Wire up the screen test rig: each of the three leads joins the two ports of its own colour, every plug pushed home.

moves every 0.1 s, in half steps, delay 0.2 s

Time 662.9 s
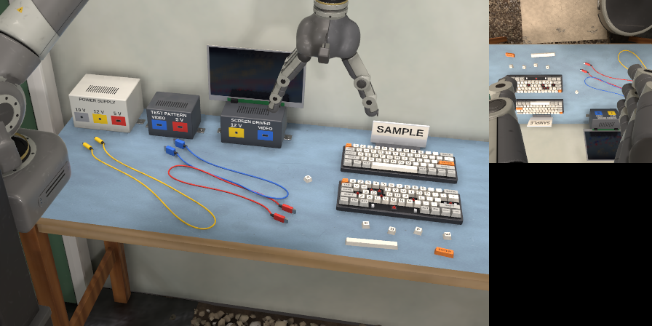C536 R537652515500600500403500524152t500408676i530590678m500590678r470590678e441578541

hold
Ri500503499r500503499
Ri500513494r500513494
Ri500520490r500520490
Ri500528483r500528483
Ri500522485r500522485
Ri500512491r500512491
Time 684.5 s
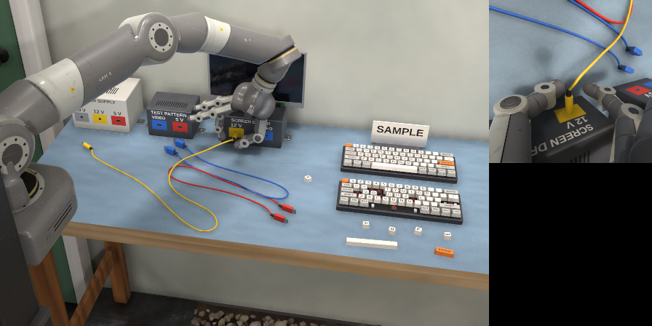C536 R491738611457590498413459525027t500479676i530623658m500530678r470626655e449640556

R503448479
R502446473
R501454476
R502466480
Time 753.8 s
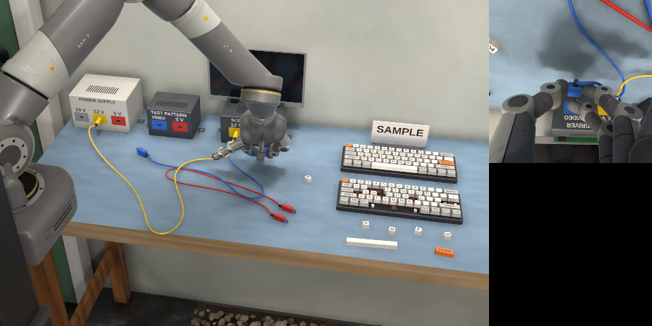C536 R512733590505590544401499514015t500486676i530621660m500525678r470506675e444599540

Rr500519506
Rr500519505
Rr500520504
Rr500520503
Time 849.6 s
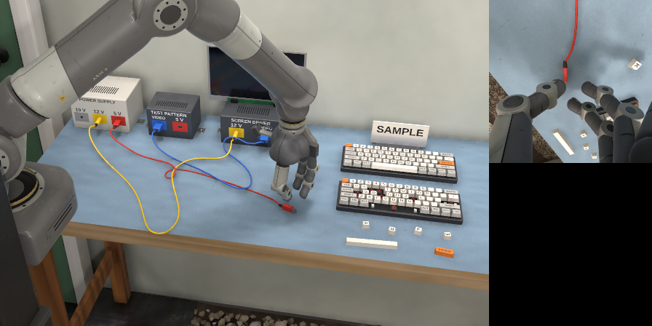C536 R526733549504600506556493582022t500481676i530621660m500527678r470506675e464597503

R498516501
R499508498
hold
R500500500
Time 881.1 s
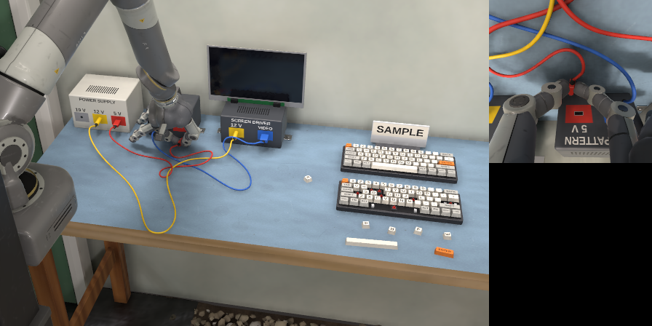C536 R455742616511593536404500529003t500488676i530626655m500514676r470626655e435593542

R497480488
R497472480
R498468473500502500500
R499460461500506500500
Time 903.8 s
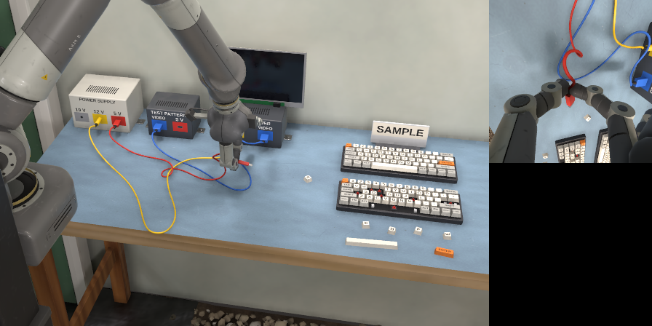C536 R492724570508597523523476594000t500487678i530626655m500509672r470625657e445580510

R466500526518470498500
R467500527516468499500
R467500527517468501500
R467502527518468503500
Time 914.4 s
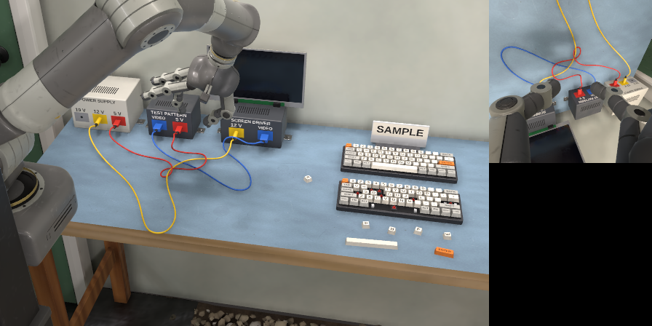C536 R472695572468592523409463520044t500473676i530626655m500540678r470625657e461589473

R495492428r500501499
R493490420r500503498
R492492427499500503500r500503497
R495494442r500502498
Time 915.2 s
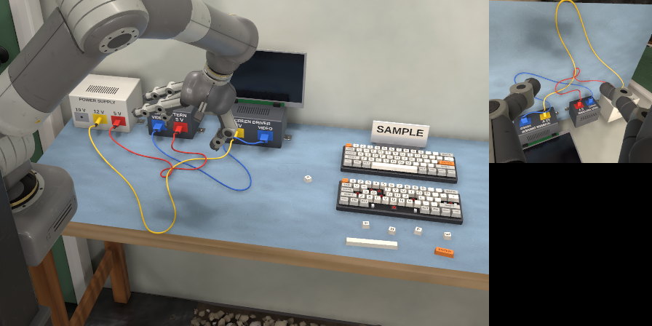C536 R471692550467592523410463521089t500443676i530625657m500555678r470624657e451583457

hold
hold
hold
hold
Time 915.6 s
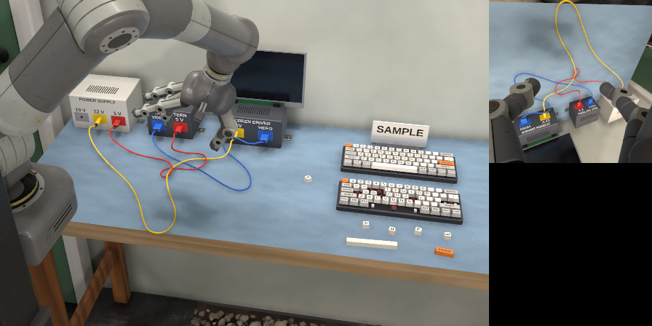C536 R471692550467592523410462521089t500443676i530625657m500555678r470624657e451583457

hold
hold
hold
hold
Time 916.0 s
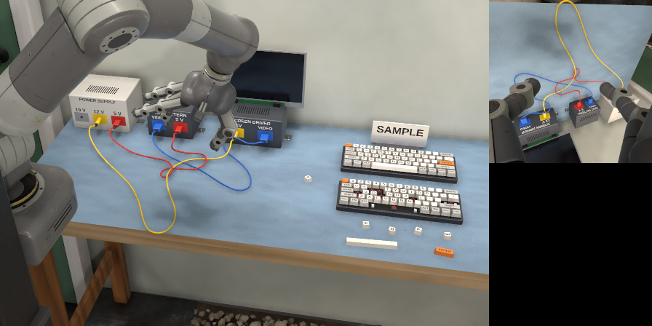C536 R471692550467592523410462521089t500443676i530625657m500555678r470624657e451583457

hold
hold
hold
hold
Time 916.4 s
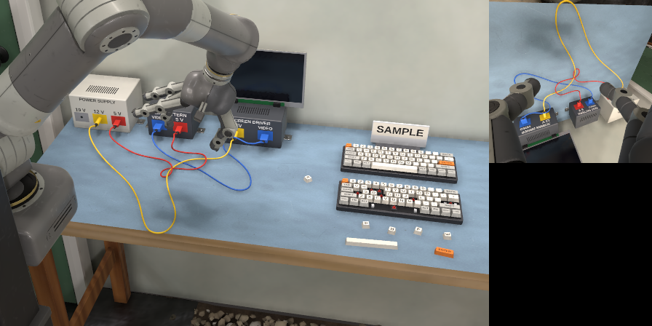C536 R471692550467592523410462521089t500443676i530625657m500555678r470624657e451583457

done
